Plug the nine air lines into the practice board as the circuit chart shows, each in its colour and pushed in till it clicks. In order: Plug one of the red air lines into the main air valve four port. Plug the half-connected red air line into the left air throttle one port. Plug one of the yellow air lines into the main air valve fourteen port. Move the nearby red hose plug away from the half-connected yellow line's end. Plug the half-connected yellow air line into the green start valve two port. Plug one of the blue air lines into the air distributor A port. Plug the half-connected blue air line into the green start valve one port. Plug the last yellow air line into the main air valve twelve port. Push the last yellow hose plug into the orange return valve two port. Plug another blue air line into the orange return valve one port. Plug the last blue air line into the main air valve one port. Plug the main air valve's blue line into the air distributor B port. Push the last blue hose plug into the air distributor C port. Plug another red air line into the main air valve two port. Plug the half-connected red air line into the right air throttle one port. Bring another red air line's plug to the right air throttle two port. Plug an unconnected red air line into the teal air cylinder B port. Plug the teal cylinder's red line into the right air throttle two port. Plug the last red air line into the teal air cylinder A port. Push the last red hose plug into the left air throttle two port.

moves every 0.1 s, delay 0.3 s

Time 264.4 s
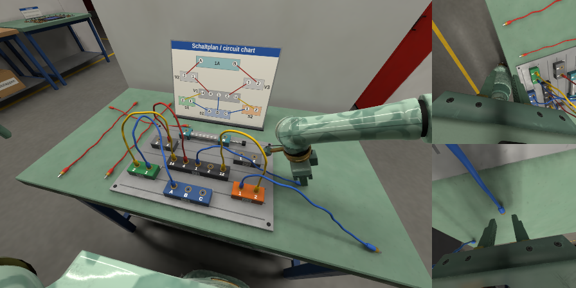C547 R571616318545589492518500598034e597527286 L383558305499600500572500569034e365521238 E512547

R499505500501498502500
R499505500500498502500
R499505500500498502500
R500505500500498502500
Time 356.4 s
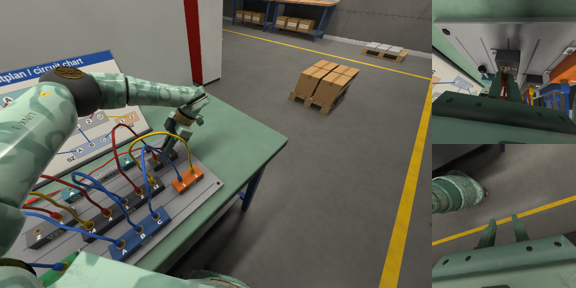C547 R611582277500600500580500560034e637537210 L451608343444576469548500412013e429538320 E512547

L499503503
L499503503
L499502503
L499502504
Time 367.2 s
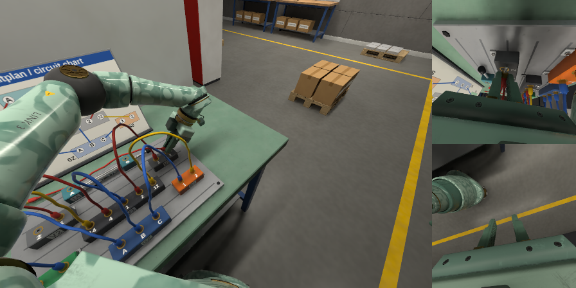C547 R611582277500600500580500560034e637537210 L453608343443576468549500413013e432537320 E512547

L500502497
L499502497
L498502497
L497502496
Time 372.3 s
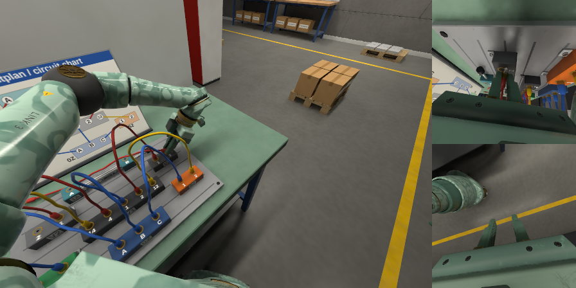C547 R611582277500600500580500560034e637537209 L453609342444577469548500412013e430537320 E512547

L496502499
L496502500
hold
L497503501
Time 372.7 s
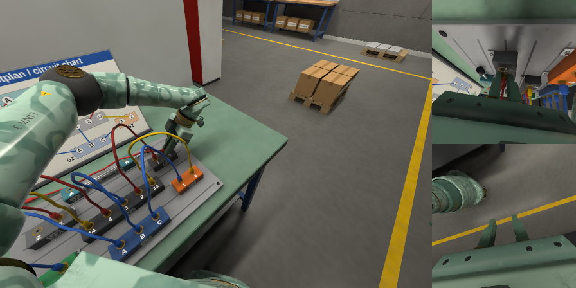C547 R611582277500600500580500560034e637537209 L452609342444577469548500412013e430537320 E512547

L497503501
L497503502
L496502503
L497503503
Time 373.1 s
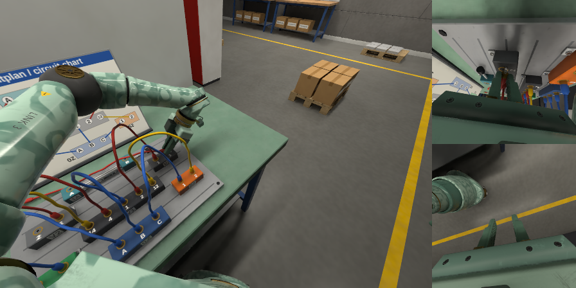C547 R611582277500600500580500560034e637537210 L452609342444577469548500412013e430537320 E512547

hold
L499502502
L500502503
hold
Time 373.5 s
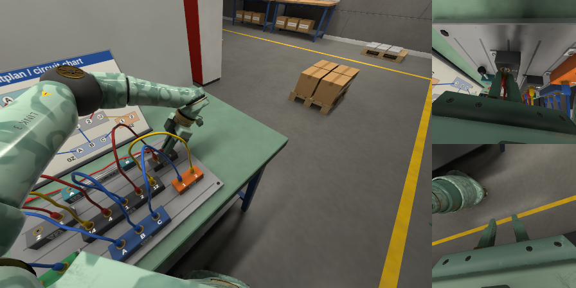C547 R611582277500600500580500560034e637537210 L451609343444576468548500413013e430537320 E512547

L501503502
hold
L502502502
L503502503
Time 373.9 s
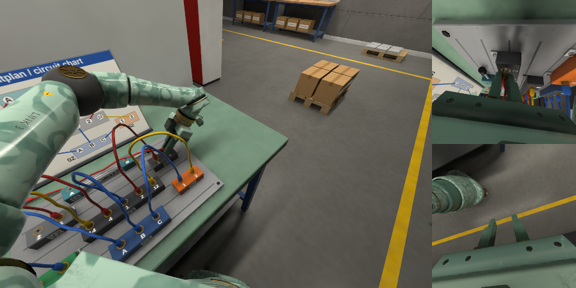C547 R611582277500600500580500560034e637537210 L451609344443576468549500413013e431538320 E512547

hold
L502502500
hold
L502503499
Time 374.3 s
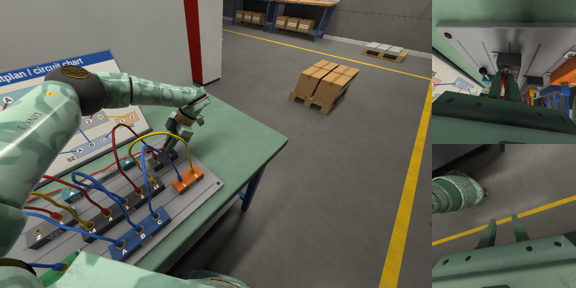C547 R611582277500600500580500560034e637537210 L452609344443576469548500413013e432538320 E512547

L503502499
hold
L503502499
L503502498
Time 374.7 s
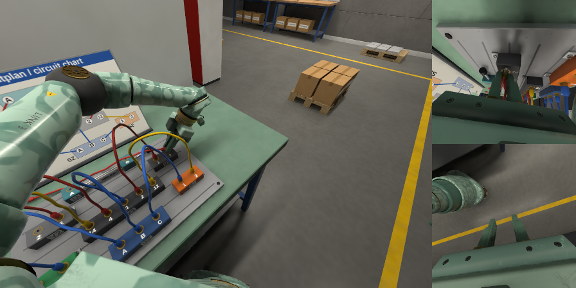C547 R611582277500600500580500560034e637537210 L453609344443576469548501412013e432538320 E512547

hold
hold
L502502498
L502502497
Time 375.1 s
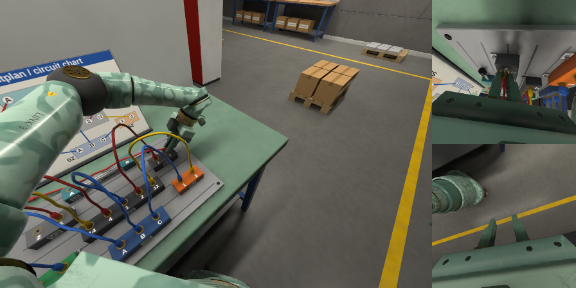C547 R611582277500600500580500560034e637537209 L453609344443576469548501412013e433538320 E512547

hold
L501502497
L501502496
L500502496
hold
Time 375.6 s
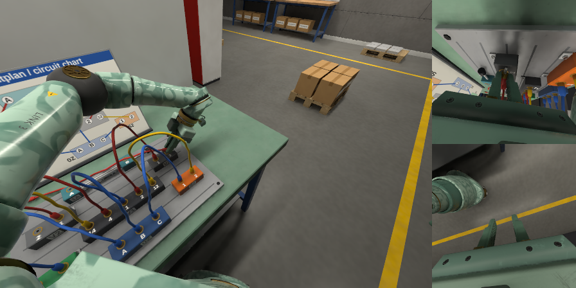C547 R611582277500600500580500560034e637537209 L453609343443576469548501412013e432538320 E512547

L499502497
L499502496
L498503496
hold
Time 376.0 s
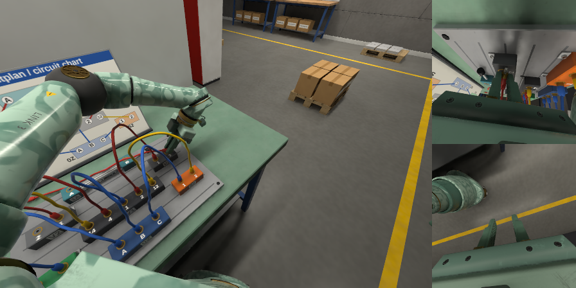C547 R611582277500600500580500560034e637537209 L454609343443577469548501412013e432538320 E512547

L498502497
L498502498
L499502499
L499503500
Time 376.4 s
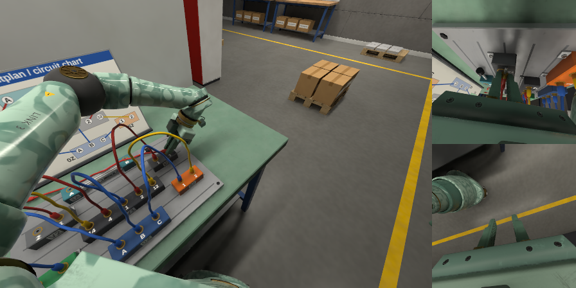C547 R611582277500600500580500560034e637537209 L453609342444577469548500412013e431538320 E512547

hold
L499504500
hold
hold
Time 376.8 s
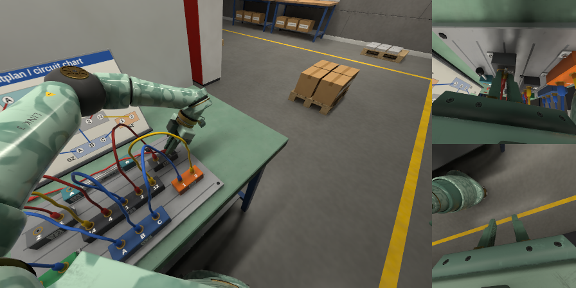C547 R611582277500600500580500560034e637537210 L453609342443576469548500412013e431538320 E512547

L500503499
hold
hold
L499502499
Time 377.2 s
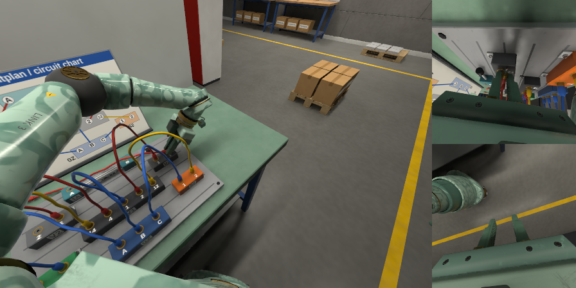C547 R611582277500600500580500560034e637537210 L453610342443576469548500412013e432538320 E512547

hold
hold
L500500500
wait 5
L499499499500500500510
L499499499500500500509
hold
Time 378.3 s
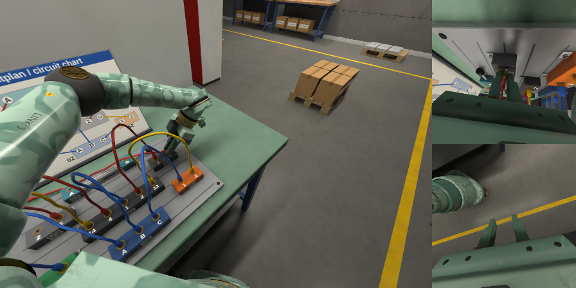C547 R611582277500600500580500560034e637537209 L453610342443576469548500412013e431538320 E512547

L500500500
L500499500
L499495499
L498491498
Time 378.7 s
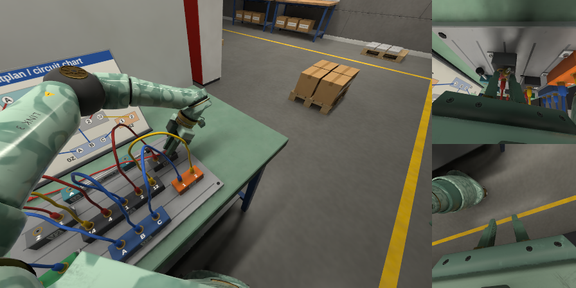C547 R611582277500600500580500560034e637537209 L453609342443576469548500412022e431538320 E512547

L499492499
hold
hold
L500500499500500500478
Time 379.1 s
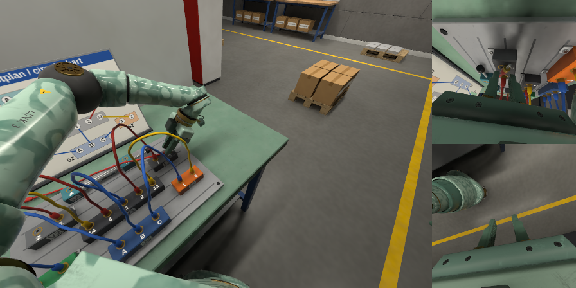C547 R611582277500600500580500560034e637537209 L453607342443576469548500412022e430536320 E512547

L499500499
hold
L500500500
hold
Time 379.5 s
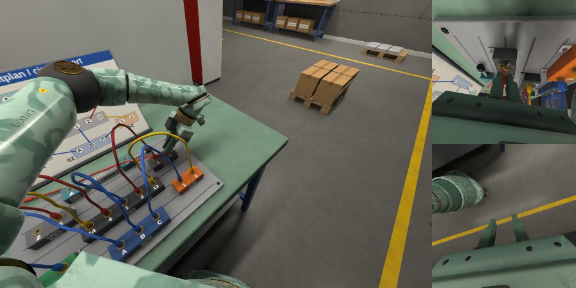C547 R611582277500600500580500560034e637537209 L453607342443576469548500412000e430536320 E512547

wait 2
L500504500
L500509500
L500511499
L499514500
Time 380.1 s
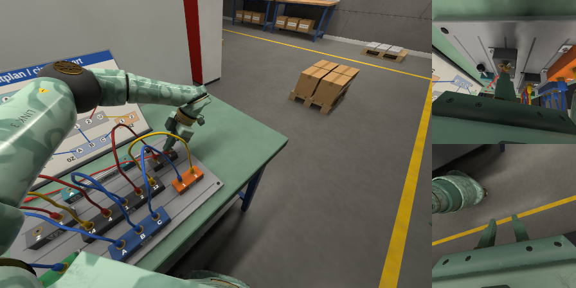C547 R611582277500600500580500560034e637537209 L453607342443576469548500412000e430536320 E512547

L499515500
hold
hold
L498509500
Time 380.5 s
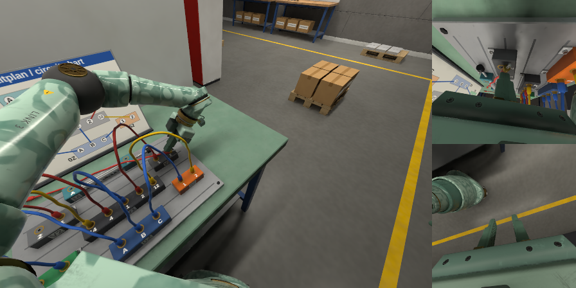C547 R611582277500600500580500560034e637537210 L453608343443576469549501413000e432537321 E512547

L498503500500500498532
L498494500
L499486499
L500480499
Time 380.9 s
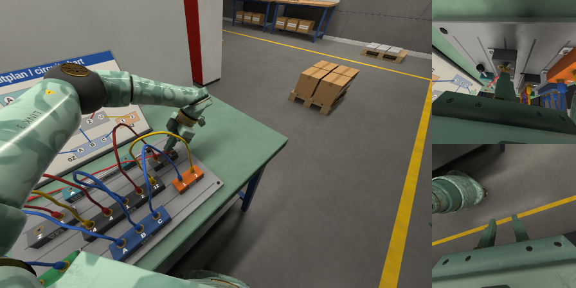C547 R611582277500600500580500560034e637537210 L453607342442575469548501413000e432536321 E512547

L500483499
L499490500
hold
hold
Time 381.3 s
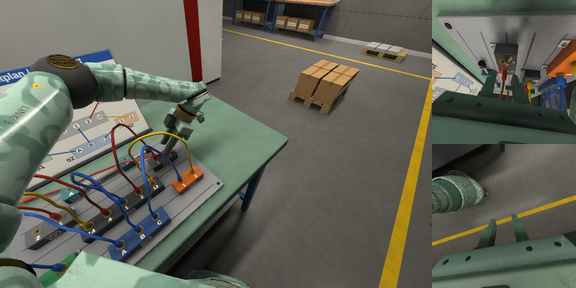C547 R611582277500600500580500560034e637537210 L452602342443576469549501413032e430531320 E512547

hold
L496500500501495498500
L491500501503489495500
L487499502504486494500
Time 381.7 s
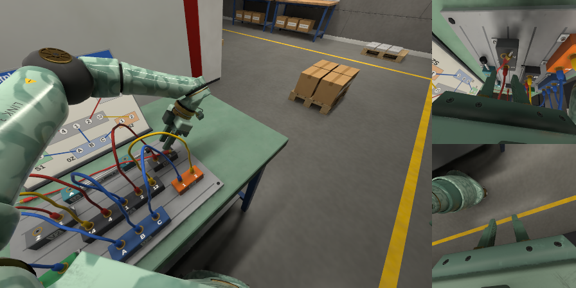C547 R611582277500600500580500560034e637537209 L452600342443576469549500413032e429530320 E512547

L486499502504484494500
L487499502505483494500
L487499502505483494500
L486499502505483494500
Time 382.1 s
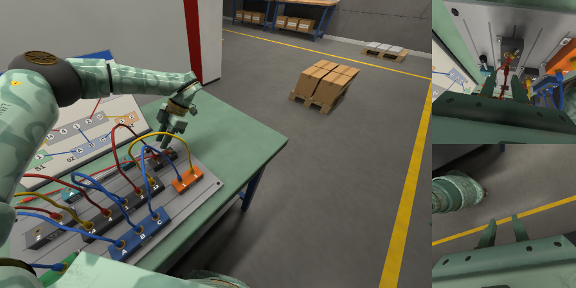C547 R611582277500600500580500560034e637537209 L448600342455581464563500422032e420532318 E512547

L486499503506484495500
L486498503506484496500e475510489
L487499503507483496500e475511488
L486499503507483496500e476507487
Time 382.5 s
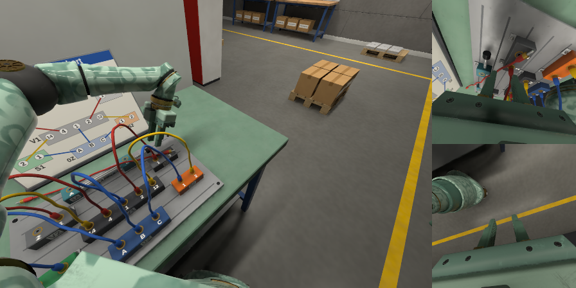C547 R611582277500600500580500560034e637537209 L442600343472588461581499441032e408535313 E512547

L485499502507483497500
L485499502507483497500
L485500502507484498500
L484500501508484498500
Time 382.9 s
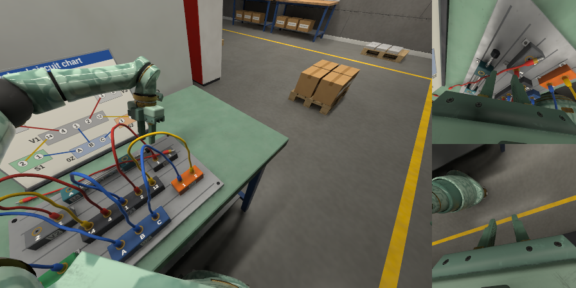C547 R611582277500600500580500560034e637537209 L436599345487593466593499464032e397538307 E512547

L484501500508484499500
L484501500508483499500
L483501500508483500500
L482502499508484501500
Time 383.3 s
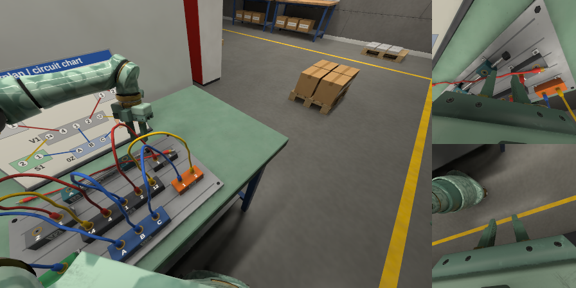C547 R611582277500600500580500560034e637537209 L429599345498597475599499489032e387540300 E512547

L482503498508484501500
L482502497508484501500
L481502496508484502500
L480503495508483503500
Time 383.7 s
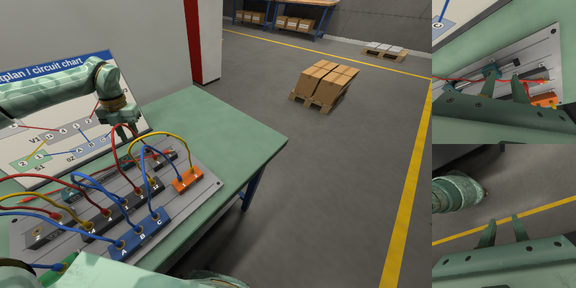C547 R611582277500600500580500560034e637537209 L422600345502599488599499515032e379542291 E512547

L480503496508483503500
L480503495507484503500
L479503495507484504500
L479503494507484505500
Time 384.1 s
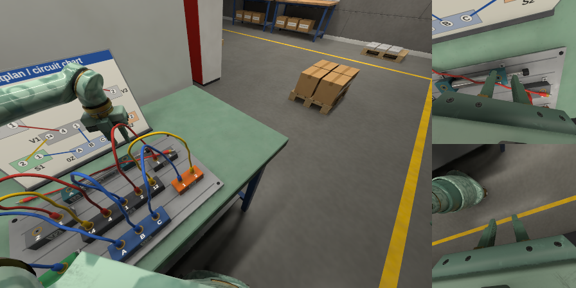C547 R611582277500600500580500560034e637537209 L413601343500600501592499539032e373542282 E512547

L479503493506484505500
L478503492506483506500
L477502492506483506500
L477502490506484506500
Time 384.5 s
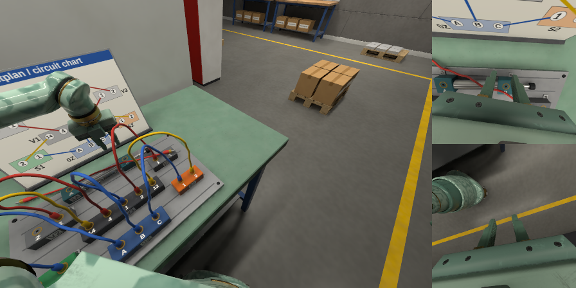C547 R611582277500600500580500560034e637537209 L404602341492599511579499561032e369541274 E512547

L477503488505484507500
L476503488504484508500
L476502487504484508500
L475502485504484508500
